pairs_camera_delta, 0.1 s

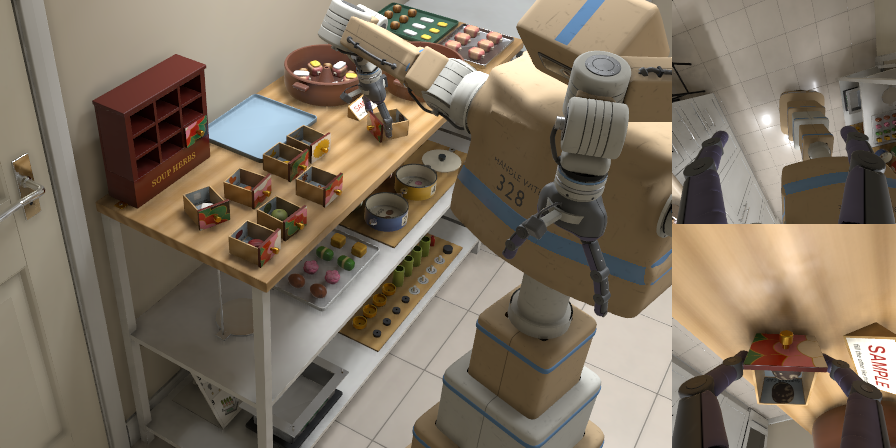R 113 -259 2138, 20 69 69, -43 -58 70, 75, tips 0 -46 146, 0 46 147. L 293 72 1115, -3 78 62, -68 -47 56, 126, tips 0 75 146, 0 -74 147. Base. Camera 1158, 4 -78 -62

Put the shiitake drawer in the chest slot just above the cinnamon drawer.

R: position x=+0 y=+0 z=+0 grip=-22 thumb thumb_x=+0 thumb_y=+12 thumb_z=+0 index index_x=+0 index_y=-12 index_z=+0 | L: position x=+0 y=+0 z=+0 | base forward=+0 left=+0 turn_left=+0.0
